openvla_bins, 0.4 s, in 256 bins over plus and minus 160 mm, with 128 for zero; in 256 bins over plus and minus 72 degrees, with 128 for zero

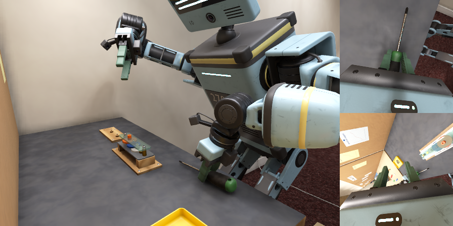R -139 -127 616, -3 85 -53, 4 53 85, 46. L 101 167 569, -21 83 51, 78 -18 60, 26. Base. Camera 322, -2 -97 -25

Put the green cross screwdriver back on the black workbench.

128 128 128 128 128 128 106 128 128 128 128 128 128 131 128 128 128
